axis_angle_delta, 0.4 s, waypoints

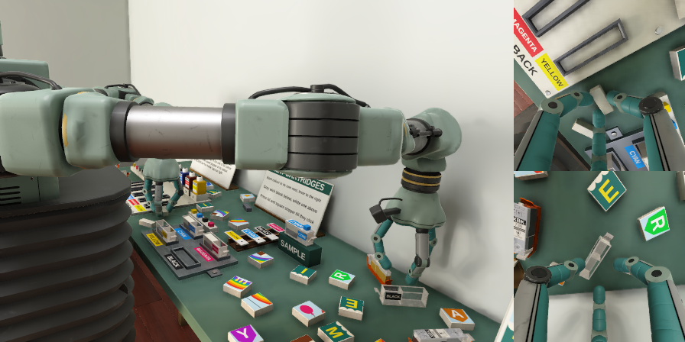R 611 -415 67, 0 0 -100, 59 81 0, 45, tips 0 -30 147, 26 15 147, -26 15 147. L 371 154 23, 0 8 -100, 100 1 0, 21, tips 0 20 146, 14 -9 146, -16 -10 146. Base. Camera 42 -746 390, 56 79 -26, 82 -56 5

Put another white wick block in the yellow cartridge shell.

right position: 0.0 0.0 0.0; gripper: 4.4; thumb: 0.0 0.0 0.0; index: 0.0 0.0 0.0; middle: 0.0 0.0 0.0
left position: -0.1 0.0 2.5; rotation: 0.86 -0.38 -0.35 0.1; gripper: 2.0; thumb: 0.0 -0.3 -0.1; index: 0.2 0.1 0.0; middle: -0.2 0.1 0.0
base: 0.0 0.0 0.0
